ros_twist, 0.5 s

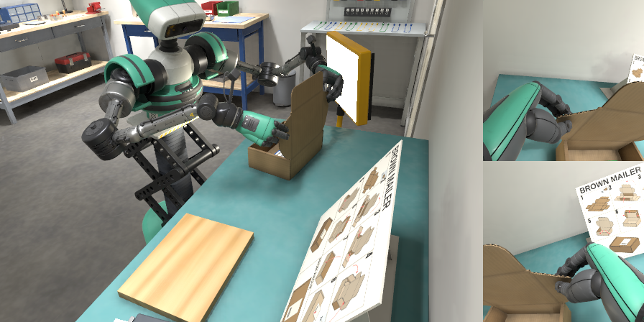R 659 -156 185, 19 80 -57, 97 -22 2, 0, tips 14 40 124, 23 51 126, 6 54 125, -10 42 56, -22 42 51. L 655 150 182, 18 -80 -57, -98 -21 -1, 0, tips 15 -39 124, 24 -52 125, 5 -53 125, -10 -42 56, -22 -42 51. Base. Camera 1082 -893 616, -52 67 -53, 81 59 -5

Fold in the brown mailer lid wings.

right_twist: {linear: {x: -0.042, y: 0.022, z: -0.002}, angular: {x: 0.02, y: 0.00, z: -0.72}}
right_gripper: {position: 0.000}
right_thumb: {thumb_x: 0.000, thumb_y: 0.000, thumb_z: 0.000}
right_index: {index_x: 0.001, index_y: 0.002, index_z: 0.001}
right_middle: {middle_x: 0.000, middle_y: 0.000, middle_z: 0.000}
right_ring: {ring_x: 0.001, ring_y: 0.002, ring_z: -0.001}
right_little: {little_x: 0.000, little_y: 0.000, little_z: 0.000}
left_twist: {linear: {x: -0.040, y: -0.019, z: -0.001}, angular: {x: -0.01, y: 0.00, z: 0.73}}
left_gripper: {position: 0.000}
left_thumb: {thumb_x: 0.000, thumb_y: 0.000, thumb_z: 0.000}
left_index: {index_x: 0.000, index_y: 0.000, index_z: 0.000}
left_middle: {middle_x: 0.000, middle_y: 0.000, middle_z: 0.000}
left_ring: {ring_x: 0.001, ring_y: -0.002, ring_z: -0.001}
left_little: {little_x: 0.000, little_y: 0.000, little_z: 0.000}
cmd_vel: {linear: {x: 0.000, y: 0.000}, angular: {z: 0.000}}
